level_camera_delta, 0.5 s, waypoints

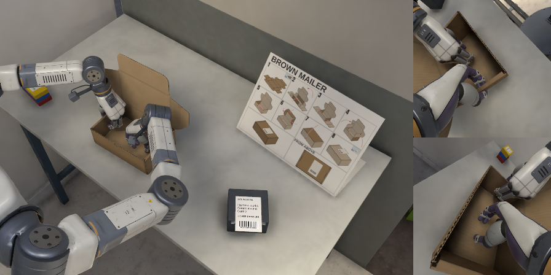R -222 1200 902, 9 99 -6, -80 10 58, 36, tips 15 21 125, 24 72 125, 6 72 125, -10 40 66, -21 39 59. L -343 1171 992, -30 93 23, -75 -38 55, 7, tips 15 -40 122, 23 -61 124, 6 -61 123, -10 -43 56, -22 -42 51. Base. Camera 1219, 0 79 62, 100 0 0

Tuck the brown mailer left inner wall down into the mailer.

R504520498497501497512t500500500i501523501m500502500r500500500l500500500 L503510501500500500493t501477489i499504498m499507497r500500500l500500500
